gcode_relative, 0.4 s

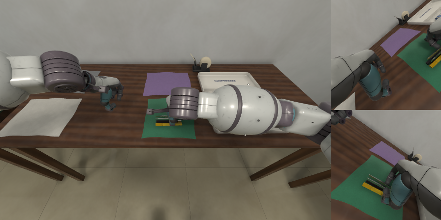R 601 -28 846, 2 1 -100, 100 -1 2, 4, tips 24 40 133, 27 73 136, 8 55 80. L 627 220 918, 0 1 -100, -98 20 0, 13, tips 24 -35 133, 26 -81 135, 9 -55 93. Base. Head 0 49. Camera 233 1 1322, 66 0 -75, 0 -100 0

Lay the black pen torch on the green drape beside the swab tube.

T1 G91 G1 X-0.6 Y4.1 Z-2.3 A0.0 B0.0 C0.0 S0.0
T2 G91 G1 X-0.1 Y1.0 Z0.6 A0.0 B0.0 C-0.5 S12.8
